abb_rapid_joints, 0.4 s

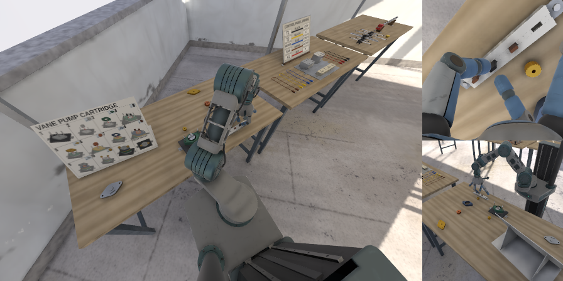R joints -21 75 34 94 0 51 -67, 468 -282 54, 0 -1 -100, 97 23 0, 15, tips 0 -17 157, 124 0 138, 0 17 157, -124 0 138. Torso joints 578. Base. Camera 5 133 718, 51 -23 -83, -41 -91 0
MoveAbsJ [-21.1,74.6,34.3,94.3,0.1,51.0,-67.0], vmax, fine, tool0;
g_MoveTo 14.6;
Set_thumb [0.0,-16.8,157.2];
Set_index [123.8,0.0,138.3];
Set_middle [0.0,16.8,157.3];
Set_ring [-123.7,0.0,138.4];
Set_torso [577.8];
Set_base [0.0,0.0,0.0];

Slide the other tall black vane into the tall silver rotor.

MoveAbsJ [-21.1,74.3,36.4,94.8,0.4,48.4,-67.0], vmax, fine, tool0;
g_MoveTo 15.0;
Set_thumb [0.0,-17.0,157.3];
Set_index [123.8,0.0,138.4];
Set_middle [0.0,17.1,157.5];
Set_ring [-124.0,0.0,138.1];
